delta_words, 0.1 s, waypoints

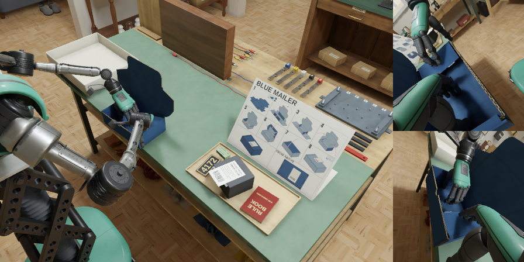R -227 959 944, -1 100 8, -14 -8 99, 96, tips 15 -12 123, 21 106 124, 5 107 125, -13 108 121, -28 104 102. L -323 1010 1082, 1 100 0, -72 1 69, 57, tips 14 -11 124, 21 -83 125, 4 -82 125, -13 -85 121, -28 -87 109. Base. Camera 1847, 0 71 71, 100 0 0

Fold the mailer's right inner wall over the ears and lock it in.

R right 7 down 3 tipnear 1 ccw 8 tipleft 1t500500500i501500500m500497501r500500500 L left 3 down 7 tipaway 0 open 1t501500500i500500500m500499500r500499500l500498500 B500500500
